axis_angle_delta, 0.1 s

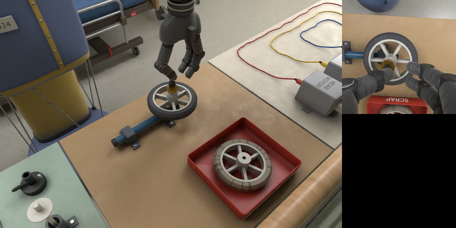R 608 250 917, 0 -2 -100, 4 100 -2, 22, tips 0 -21 174, 15 22 178, -15 23 178. Camera 1031 -122 1384, -52 41 -75, 64 76 -2

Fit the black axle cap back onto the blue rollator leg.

position: 0.0 0.1 -1.1; rotation: 0.99 0.06 0.12 1.3; gripper: 2.8; thumb: 0.0 -0.6 0.4; index: 0.0 0.1 0.0; middle: 0.0 0.0 0.0
